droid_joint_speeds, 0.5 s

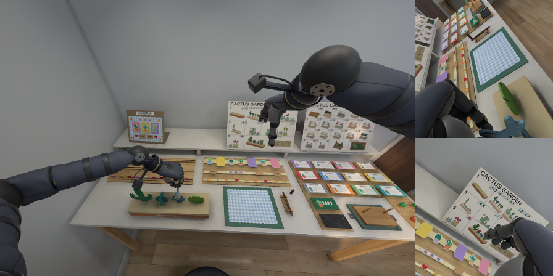R joints 100 46 -71 120 -107 98 -110, 487 -149 467, 0 0 -100, 100 0 0, 96, tips 15 -12 123, 21 106 124, 4 106 125, -13 107 122, -28 104 102. L joints 61 59 -82 108 99 -47 -46, 447 166 164, 0 -5 -100, -15 99 -5, 0, tips 15 -38 124, 16 -53 125, 7 -45 65, -10 -41 58, -21 -41 52. Torso joints 809. Base. Head 5 41. Camera 134 7 728, 75 6 -66, 8 -100 0

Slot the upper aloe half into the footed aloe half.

[0.00, 0.00, 0.00, 0.00, 0.00, 0.00, 0.00, 0.00, 0.000, 0.000, 0.000, 0.000, 0.000, 0.000, 0.000, 0.000, 0.000, 0.000, 0.000, 0.000, 0.000, 0.000, 0.000, -0.04, 0.00, -0.02, -0.01, -0.01, 0.03, -0.04, 1.00, 0.000, 0.000, 0.000, 0.000, 0.000, 0.000, 0.000, 0.000, 0.000, 0.000, 0.000, 0.000, 0.000, 0.000, 0.000, 0.001, 0.000, 0.000, 0.000, 0.00, 0.00]
